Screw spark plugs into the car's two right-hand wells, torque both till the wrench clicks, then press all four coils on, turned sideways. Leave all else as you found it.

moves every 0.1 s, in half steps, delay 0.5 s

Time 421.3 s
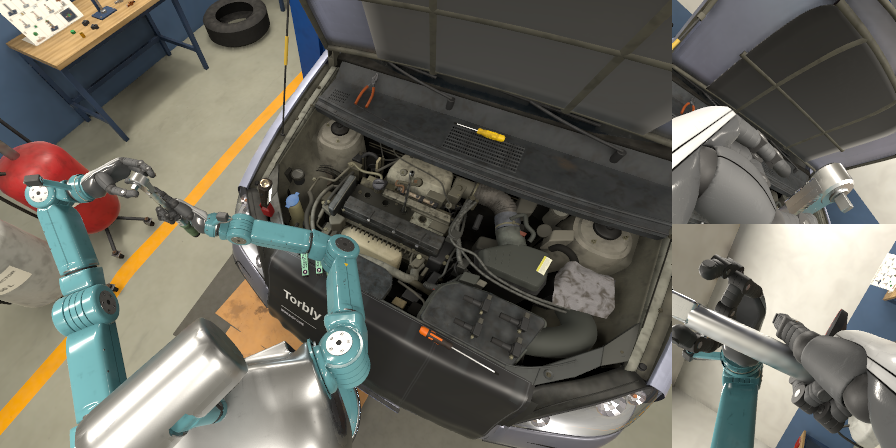C562 R380662345424465446443495582000t566596579i522541559m505543552e496707338 L388637355591500458458500409025t515481624i515426625m506457574e359666292

R588500516505514493500e575526482
R596506525505526488500e566556463
R596510533507540481500e551566452
R592516544507550475500e541558453
R592516550506558473500e536540463
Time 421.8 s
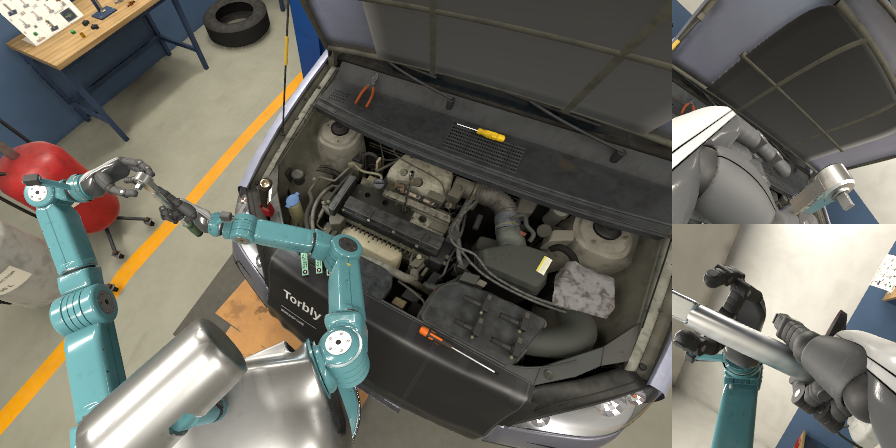C562 R384662345424465446444495582000t566596579i522541559m505543552e499707339 L388637356591500458458500409025t515481624i515426625m506457574e359665292

R590518551506560473500e532526472
R589516553508560472500e528514481
R586518552506560471500e525504489
R584516551505562472500e520498496
R584518551506562473500e514496498
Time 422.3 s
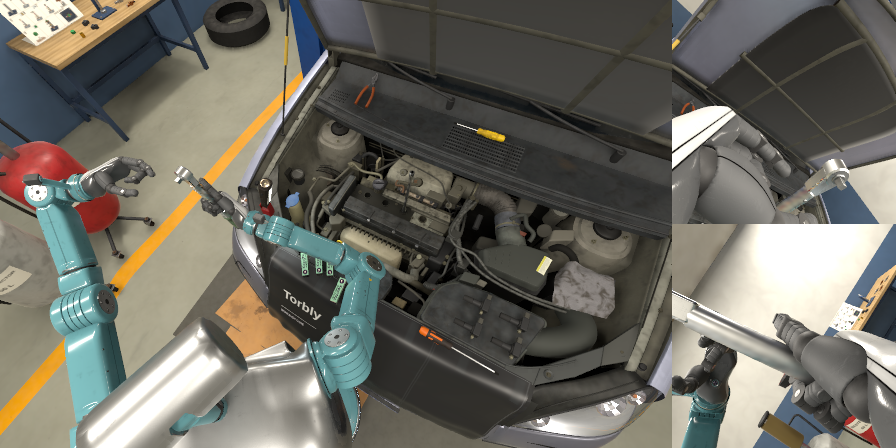C562 R407665354408477469468497595000t566596579i522541559m505543552e514721329 L388636356591500458458500409025t515481624i515426625m506457574e359665292

R583518552506562471500e508494503
R581520554505562469500e502492506
R580518552505562472500e498490510
R580520552505562472500e495490512
R579520553503562470500e491490514
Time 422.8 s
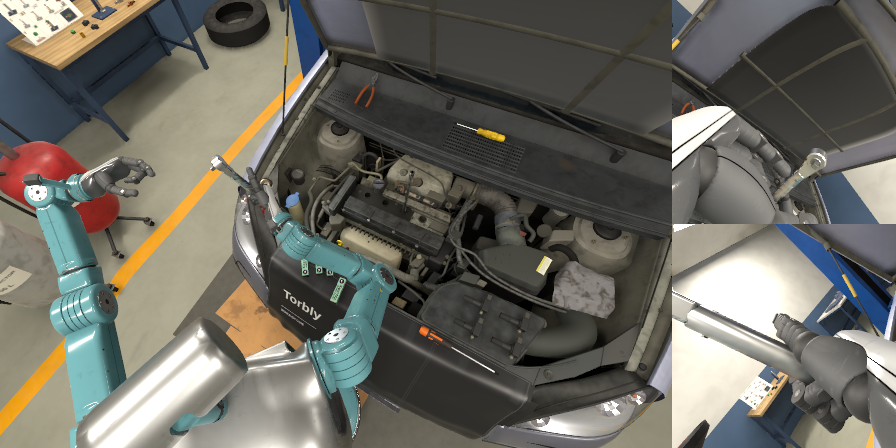C562 R430671370402499521521494598000t565596579i522541559m505543552e521725323 L388636356591500458458500409025t515481624i515426625m506457574e359665292

R578520556503562470500e488490513
R577522555503560470500e488488513
R579524551502558472500e495488512
R583524547499552474500e502488509
R593528536493540477500e526486499
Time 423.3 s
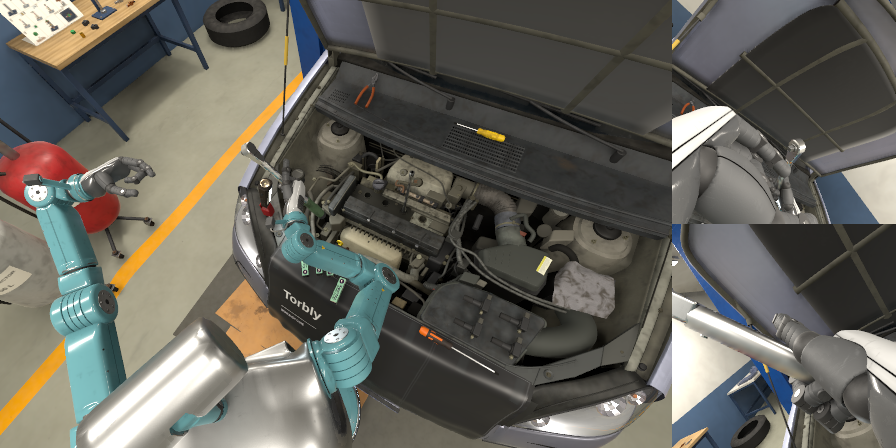C562 R453677386430516569566479572000t565596579i522541559m505543552e523724323 L388636356591500458458500409025t515481624i515426625m506457574e359665292

R599530525486528481500e546486489
R605532514481520482500e562484480
R607534510478514484500e571480472 L500500497
R607534507477512486500e573474468
R607532507478512487500e570468468
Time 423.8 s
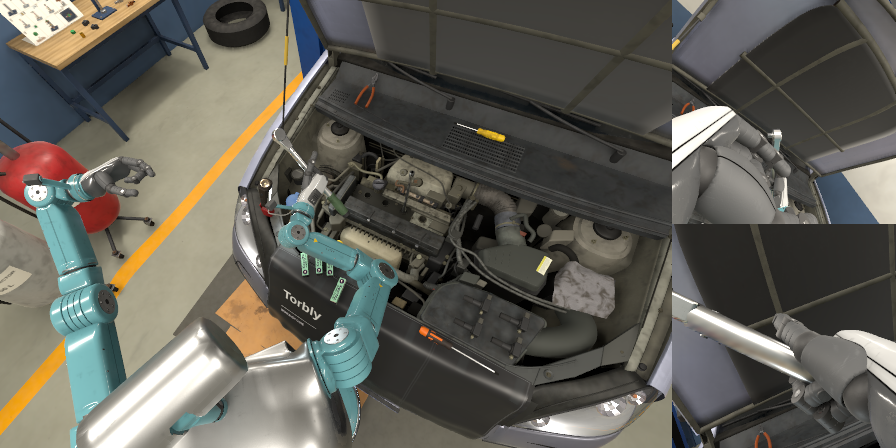C562 R476684401478525594586459531000t565596579i522541559m505543552e522722326 L388636356591500458458500409025t515481624i515426625m506457574e359665292

R607534507478512487500e567464468
R607534507478512487500e560462469
R607534507477514486500e556456470
R606534506477512486500e549456471
R607532507478512487500e543456473
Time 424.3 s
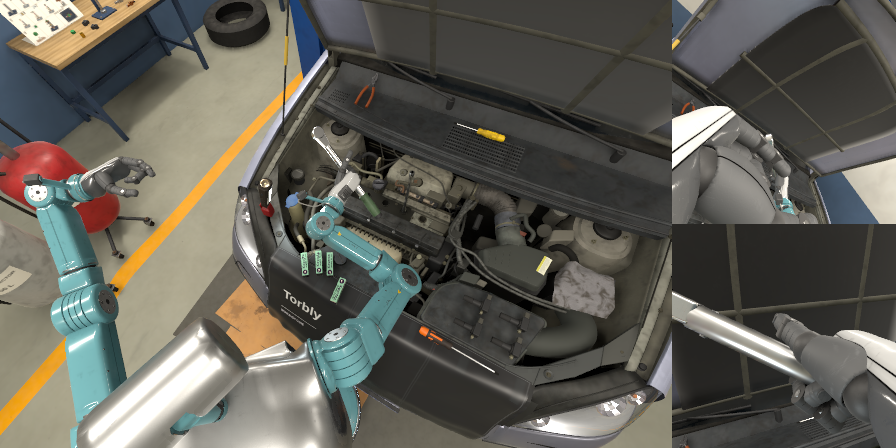C562 R505694406499540592584450522000t565596579i522541559m505543552e539718319 L388636356591500458458500409025t515481624i515426625m506457574e359665292

R607534507478512487500e536458477
R607532507478512487500i501503497e530458482
R607534507478512487500e522462489
R607532507478512487500e516470491
R604534507478512487500e509478498
